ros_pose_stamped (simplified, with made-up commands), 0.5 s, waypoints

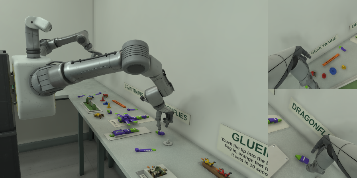R 652 -323 57, 0 0 -100, 99 13 0, 25, tips 14 22 134, 17 80 136, 7 47 80, -11 44 71. L 536 364 306, 0 0 -100, -100 0 0, 73, tips 9 10 133, 16 -112 134, 6 -47 80, -11 -44 72. Base. Camera -75 -1167 545, 51 82 -25, 85 -52 4
right_pose: {position: {x: 0.6517, y: -0.3226, z: 0.0575}, orientation: {x: 0.661, y: 0.750, z: 0.003, w: 0.000}}
right_gripper: {position: 0.0251}
right_thumb: {thumb_x: 0.0138, thumb_y: 0.0219, thumb_z: 0.1344}
right_index: {index_x: 0.0166, index_y: 0.0796, index_z: 0.1355}
right_middle: {middle_x: 0.0066, middle_y: 0.0470, middle_z: 0.0803}
right_ring: {ring_x: -0.0111, ring_y: 0.0437, ring_z: 0.0711}
left_pose: {position: {x: 0.5356, y: 0.3641, z: 0.3056}, orientation: {x: 0.707, y: -0.707, z: -0.001, w: 0.000}}
left_gripper: {position: 0.0733}
left_thumb: {thumb_x: 0.0087, thumb_y: 0.0101, thumb_z: 0.1330}
left_index: {index_x: 0.0162, index_y: -0.1121, index_z: 0.1341}
left_middle: {middle_x: 0.0063, middle_y: -0.0467, middle_z: 0.0801}
left_ring: {ring_x: -0.0109, ring_y: -0.0437, ring_z: 0.0718}
base: {forward: 0.0000, left: 0.0000, turn_left: 0.000}

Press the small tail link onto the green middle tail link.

right_pose: {position: {x: 0.6523, y: -0.3235, z: 0.0203}, orientation: {x: 0.661, y: 0.750, z: 0.003, w: -0.001}}
right_gripper: {position: 0.0114}
right_thumb: {thumb_x: 0.0157, thumb_y: 0.0322, thumb_z: 0.1344}
right_index: {index_x: 0.0166, index_y: 0.0704, index_z: 0.1356}
right_middle: {middle_x: 0.0066, middle_y: 0.0470, middle_z: 0.0805}
right_ring: {ring_x: -0.0110, ring_y: 0.0436, ring_z: 0.0703}
left_pose: {position: {x: 0.5360, y: 0.3639, z: 0.3054}, orientation: {x: 0.707, y: -0.707, z: -0.001, w: 0.000}}
left_gripper: {position: 0.0736}
left_thumb: {thumb_x: 0.0088, thumb_y: 0.0099, thumb_z: 0.1331}
left_index: {index_x: 0.0160, index_y: -0.1124, index_z: 0.1347}
left_middle: {middle_x: 0.0064, middle_y: -0.0473, middle_z: 0.0808}
left_ring: {ring_x: -0.0104, ring_y: -0.0440, ring_z: 0.0728}
base: {forward: 0.0002, left: -0.0002, turn_left: 0.000}
